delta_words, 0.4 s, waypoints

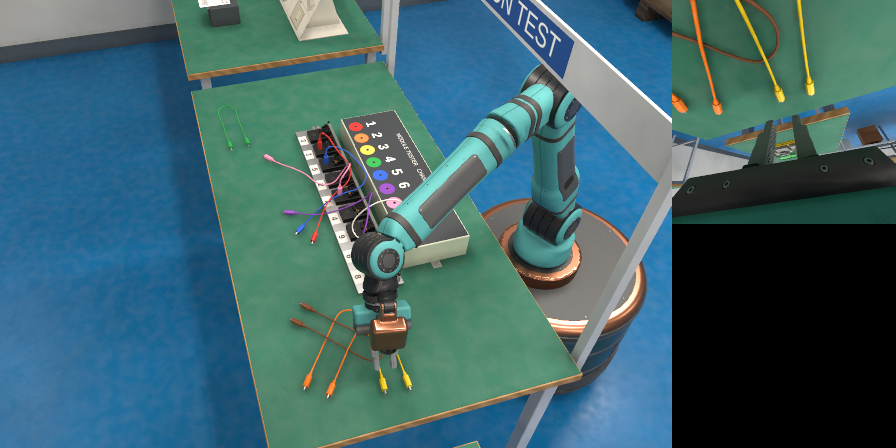R 97 1088 654, 8 82 -56, 99 0 14, 24. Base. Camera 1962, 0 72 69, 100 0 0

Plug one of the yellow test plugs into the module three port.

R left 2 down 56 near 2 tipnear 15 ccw 2 tipright 2 B500500500
